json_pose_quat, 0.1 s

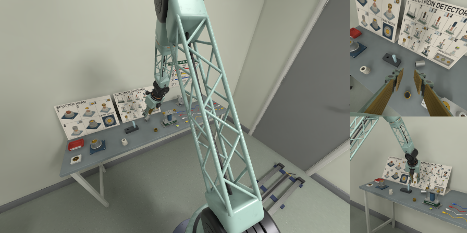R 897 -29 179, 47 24 -85, 40 -91 -3, 40. Base. Camera 56 167 776, 69 -39 -61, -49 -87 0
{"arm": {"position": [0.897, -0.029, 0.179], "rotation": [0.071, -0.941, -0.195, -0.266], "gripper": 0.040}, "base": [0.000, 0.000, 0.000]}

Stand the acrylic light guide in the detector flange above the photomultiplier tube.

{"arm": {"position": [0.899, -0.004, 0.175], "rotation": [0.080, -0.928, -0.210, -0.297]}}
